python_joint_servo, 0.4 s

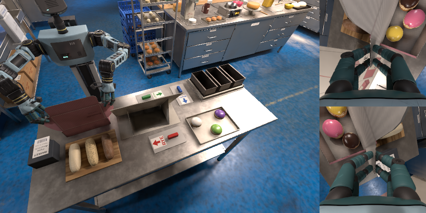R joints 86 30 -66 65 -101 80 -132, 670 -159 186, 38 28 -88, 90 -32 29, 0, tips 19 -5 131, 19 8 131, -19 7 131, -19 -6 130. L joints 89 34 -71 68 -97 78 -130, 666 174 188, 39 -27 -88, -89 -35 -29, 0, tips 19 6 130, 19 -7 130, -19 -7 130, -19 6 130. Torso joints 691. Base. Camera 1293 251 863, -58 24 -78, 36 93 2
right.servo_j([1.499, 0.525, -1.148, 1.132, -1.766, 1.397, -2.300])
right.gripper.move(0.000)
right.move_thumb(0.019, -0.005, 0.131)
right.move_index(0.019, 0.008, 0.131)
right.move_middle(-0.019, 0.007, 0.131)
right.move_ring(-0.019, -0.006, 0.130)
left.servo_j([1.549, 0.592, -1.245, 1.181, -1.693, 1.354, -2.263])
left.gripper.move(0.000)
left.move_thumb(0.019, 0.006, 0.130)
left.move_index(0.019, -0.007, 0.130)
left.move_middle(-0.019, -0.007, 0.130)
left.move_ring(-0.019, 0.006, 0.130)
torso.move(0.691)
base.move(0.000, 0.000, 0.000)

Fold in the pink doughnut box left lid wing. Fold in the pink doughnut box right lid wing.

right.servo_j([1.513, 0.521, -1.168, 1.204, -1.816, 1.463, -1.859])
right.move_thumb(0.019, 0.011, 0.122)
right.move_index(0.019, -0.015, 0.118)
right.move_middle(-0.019, -0.016, 0.117)
right.move_ring(-0.019, 0.015, 0.118)
left.servo_j([1.569, 0.583, -1.268, 1.243, -1.739, 1.422, -1.826])
left.move_thumb(0.019, -0.008, 0.123)
left.move_index(0.019, 0.015, 0.117)
left.move_middle(-0.019, 0.015, 0.117)
left.move_ring(-0.019, -0.016, 0.117)
